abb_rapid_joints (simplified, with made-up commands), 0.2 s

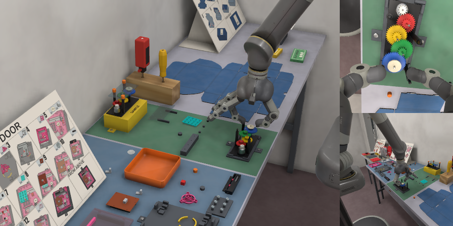R joints 38 19 21 134 -23 31 -23, 432 -122 72, 4 -1 -100, 98 18 4, 30, tips 0 -28 158, 30 123 158, 0 26 160, -30 124 157. Torso joints 732. Base. Camera -36 1360 1002, 39 -77 -50, -89 -46 1
MoveAbsJ [38.2,18.9,21.5,133.6,-22.6,31.1,-23.0], v10, fine, tool0;
g_MoveTo 30.3;
Set_thumb [0.0,-27.7,158.0];
Set_index [30.3,123.4,157.6];
Set_middle [0.0,25.9,160.3];
Set_ring [-30.3,123.9,157.1];
Set_torso [732.0];
Set_base [0.0,0.0,0.0];

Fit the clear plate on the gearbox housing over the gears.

MoveAbsJ [36.5,20.9,21.3,126.8,-24.2,39.2,-24.3], v200, fine, tool0;
g_MoveTo 39.9;
Set_thumb [0.0,-33.1,158.3];
Set_index [30.3,124.2,157.6];
Set_middle [0.0,30.2,160.2];
Set_ring [-30.3,124.2,156.8];
Set_base [-0.2,-0.1,0.0];
